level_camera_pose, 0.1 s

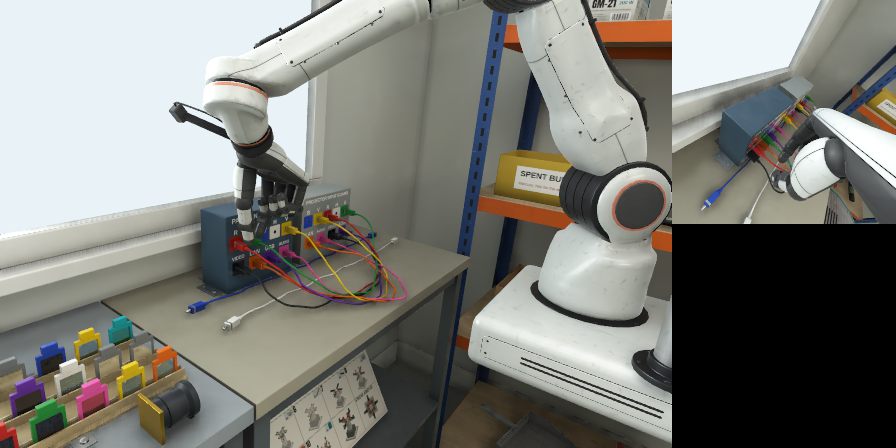R -135 268 787, -12 99 5, 40 1 92, 5, tips 21 48 176, 22 85 178, 9 62 106, -14 57 94, -30 55 85. Base. Camera 427, 2 30 95, 100 -6 0
R466567447488599505540501592005t500500500i500500500m500500500r500500500l500500500 B500500500

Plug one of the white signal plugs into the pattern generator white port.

R466568445487599503525500597005
